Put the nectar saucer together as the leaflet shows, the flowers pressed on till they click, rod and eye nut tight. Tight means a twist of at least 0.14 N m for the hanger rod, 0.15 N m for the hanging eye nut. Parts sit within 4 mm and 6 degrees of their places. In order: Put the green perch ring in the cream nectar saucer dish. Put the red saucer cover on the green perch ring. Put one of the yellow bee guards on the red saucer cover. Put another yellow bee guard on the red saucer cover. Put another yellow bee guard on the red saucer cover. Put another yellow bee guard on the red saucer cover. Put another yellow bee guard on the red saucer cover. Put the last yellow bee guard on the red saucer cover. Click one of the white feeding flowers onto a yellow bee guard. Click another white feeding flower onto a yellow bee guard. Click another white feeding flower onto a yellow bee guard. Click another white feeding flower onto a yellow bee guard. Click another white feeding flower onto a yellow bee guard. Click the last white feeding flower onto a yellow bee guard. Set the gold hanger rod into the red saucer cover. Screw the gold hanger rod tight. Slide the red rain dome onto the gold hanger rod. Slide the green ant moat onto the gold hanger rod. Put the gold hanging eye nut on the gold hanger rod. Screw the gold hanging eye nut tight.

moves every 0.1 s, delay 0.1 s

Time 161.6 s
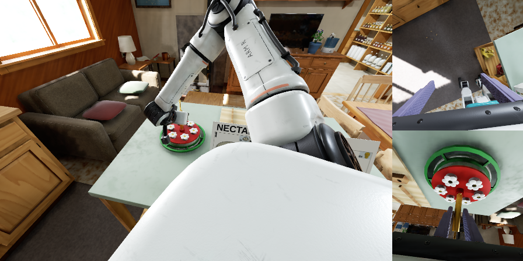C540 R481607395518563576403500522028e517507348 L390535236500600500547500588128e422483170 E438540

R500500500498500500500
R500500500496500501500
R501499501492500502500
R501498501488500503500
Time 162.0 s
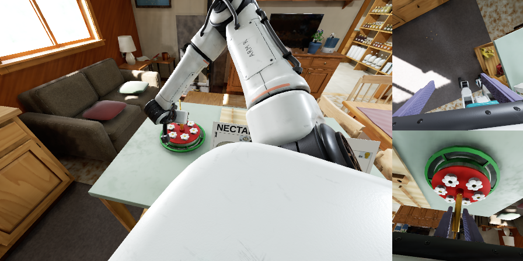C540 R481607395517566573403500522028e521506348 L390535237500600500547500588128e422483170 E438540

R500497500485500503500
R500497500483500504500
R500497500483500504500
R500497499483500504500
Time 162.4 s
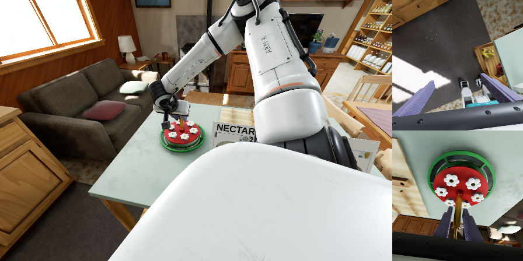C540 R481606395513582555403500522028e534506349 L390535237500600500547500588128e422483170 E438540

R499497499483500504500
R499496499483500504500
R500496499483500503500
R500495499483500503500
